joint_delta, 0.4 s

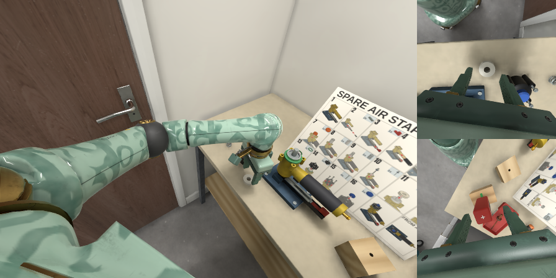R joints 115 87 -96 133 -121 120 -104, 320 -359 264, 0 2 -100, 94 34 1, 66. L joints 63 17 -70 84 96 -116 54, 484 72 52, 0 0 -100, 70 71 0, 56. Torso joints 354. Base. Camera 130 38 571, 60 33 -73, 49 -87 0

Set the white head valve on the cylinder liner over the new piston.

R495546498511474515436500 L500500500500500500501500 B500500500
